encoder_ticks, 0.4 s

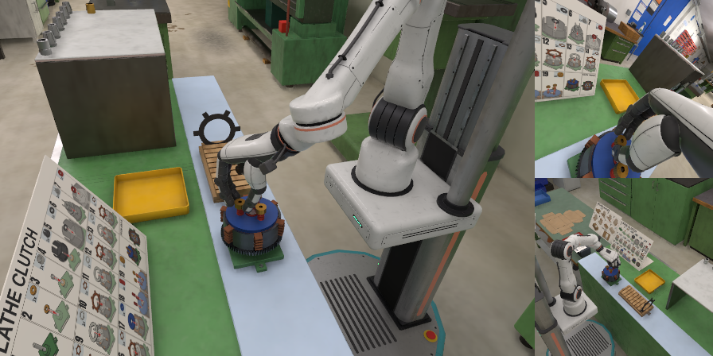R joints -32 -2 128 -68 72 93, 491 90 977, 5 -5 -100, 58 -81 7, 18, tips 22 47 177, 34 85 178, 9 88 178, -14 58 94, -30 56 85. Torso joints 489. Base. Camera 642 705 1498, -26 -77 -59, -95 30 4
1689,2020,3504,1271,2867,3105,18,22,47,177,34,85,178,9,88,178,-14,58,94,-30,56,85,489,0,0,2048

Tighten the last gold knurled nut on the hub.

1719,2233,3246,1318,3269,3261,0,24,78,165,31,71,172,8,72,170,-14,58,87,-29,57,78,489,0,0,2048
